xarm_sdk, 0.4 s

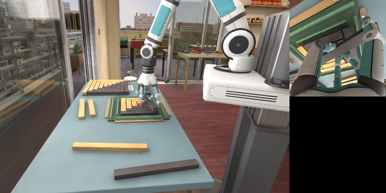R 435 -13 74, 0 0 -100, 78 62 0, 25, tips 0 -21 146, 90 -29 145, 11 16 145, -12 16 145, -89 -29 145. Base. Camera 193 819 424, 27 -89 -36, -95 -30 3
arm.set_servo_cartesian([435.0, -13.3, 74.4, 179.9, 0.2, 128.6])
arm.set_gripper_position(133)
arm.move_thumb(0.0, -21.4, 145.7)
arm.move_index(89.5, -29.2, 144.7)
arm.move_middle(11.3, 16.2, 145.3)
arm.move_ring(-11.6, 16.2, 144.7)
arm.move_little(-89.1, -29.3, 144.9)
base.move(0.0, 0.0, 0.0)

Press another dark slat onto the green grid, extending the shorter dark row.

arm.set_servo_cartesian([403.1, -75.8, 63.7, 180.1, 0.6, 115.8])
arm.set_gripper_position(53)
arm.move_thumb(0.0, -6.7, 138.0)
arm.move_middle(10.0, 5.3, 140.3)
arm.move_ring(-9.1, 5.7, 139.7)
arm.move_little(-90.0, -29.7, 145.0)
base.move(0.1, 0.2, 0.0)
